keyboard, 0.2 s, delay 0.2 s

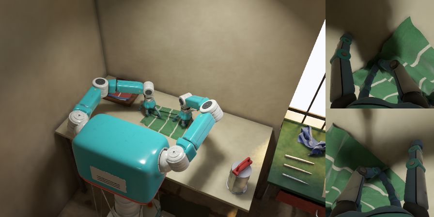R 141 1449 1302, 1 100 -1, -40 0 -92, 0, tips 0 -7 121, 83 0 119, 0 4 119, -75 0 122. L -86 1448 1399, 1 100 -1, 40 0 91, 0, tips 0 4 123, 76 0 122, 0 -9 123, -76 0 122. Base. Camera 1460, 0 71 71, 100 0 0

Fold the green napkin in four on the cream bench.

R> r11 L> r10
